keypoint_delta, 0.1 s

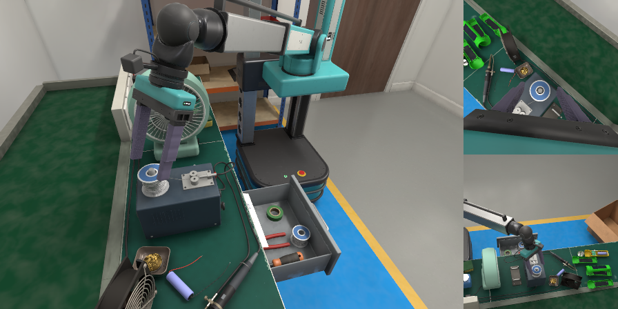R -168 361 408, -28 91 -31, -75 0 67, 85. Camera 812, 1 64 77, 100 -1 0

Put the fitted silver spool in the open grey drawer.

R497529496500500500500500500
